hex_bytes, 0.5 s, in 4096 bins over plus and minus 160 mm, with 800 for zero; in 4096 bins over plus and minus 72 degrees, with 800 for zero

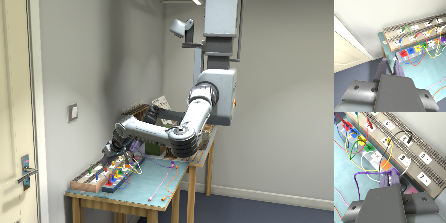R -188 615 1858, -45 84 -30, -65 -8 75, 10. L -272 539 1429, -46 77 45, 70 0 72, 22. Base. Camera 735, 1 20 98, 100 -3 0

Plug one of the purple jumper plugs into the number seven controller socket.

6B487D9AD7DB7E490BFED800800800800800800C2E800800800
